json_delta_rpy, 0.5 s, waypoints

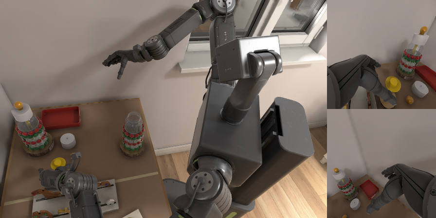R 501 -169 341, 39 59 -71, 83 -56 0, 81, tips 13 -10 103, 18 89 104, 3 90 105, -11 90 102, -24 88 86. L 557 199 166, 36 -61 -71, -86 -51 1, 59, tips 13 11 103, 13 -86 105, 5 -37 64, -9 -34 57, -18 -32 53. Base. Camera 203 464 915, 7 -66 -74, -96 -26 14

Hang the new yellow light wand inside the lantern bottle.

{"right": {"position": {"x": 0.1, "y": 0.1, "z": 0.0}, "rotation": {"roll": 0.0, "pitch": -0.1, "yaw": 0.0}, "index": {"index_x": 0.0, "index_y": -0.1, "index_z": 0.0}, "ring": {"ring_x": 0.0, "ring_y": -0.1, "ring_z": 0.0}}, "left": {"position": {"x": 5.9, "y": -12.9, "z": -9.7}, "rotation": {"roll": 0.3, "pitch": -0.3, "yaw": 0.0}, "grip": 0.38, "thumb": {"thumb_x": 0.2, "thumb_y": -20.8, "thumb_z": 1.2}, "index": {"index_x": -0.6, "index_y": 20.3, "index_z": 0.2}, "middle": {"middle_x": -0.3, "middle_y": 0.5, "middle_z": -1.4}, "ring": {"ring_x": 0.0, "ring_y": -0.2, "ring_z": -0.9}, "little": {"little_x": -0.1, "little_y": -1.0, "little_z": -3.1}}}
